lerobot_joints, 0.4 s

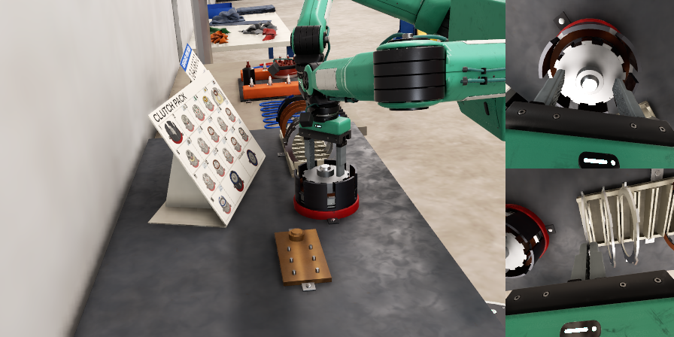R joints 116 34 -119 115 -75 69 -107, 507 -132 1007, 0 1 -100, 0 -100 -1, 3. L joints 98 27 -105 111 -87 77 -52, 506 60 958, 0 0 -100, 71 -70 0, 71. Torso joints 643. Camera 699 1196 1450, -2 -92 -39, -100 5 -7
{"right_j1.pos": 116.3, "right_j2.pos": 34.0, "right_j3.pos": -119.3, "right_j4.pos": 115.0, "right_j5.pos": -75.1, "right_j6.pos": 68.6, "right_j7.pos": -107.2, "right_grip.pos": 2, "left_j1.pos": 98.4, "left_j2.pos": 26.9, "left_j3.pos": -105.1, "left_j4.pos": 110.5, "left_j5.pos": -87.1, "left_j6.pos": 77.1, "left_j7.pos": -52.2, "left_grip.pos": 65, "t1.pos": 643.2}

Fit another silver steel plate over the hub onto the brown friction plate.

{"right_j1.pos": 121.1, "right_j2.pos": 35.9, "right_j3.pos": -115.8, "right_j4.pos": 114.5, "right_j5.pos": -69.2, "right_j6.pos": 72.3, "right_j7.pos": -109.2, "right_grip.pos": 0, "left_j1.pos": 101.0, "left_j2.pos": 29.0, "left_j3.pos": -99.1, "left_j4.pos": 110.8, "left_j5.pos": -80.7, "left_j6.pos": 77.2, "left_j7.pos": -52.5, "left_grip.pos": 70, "t1.pos": 642.2}
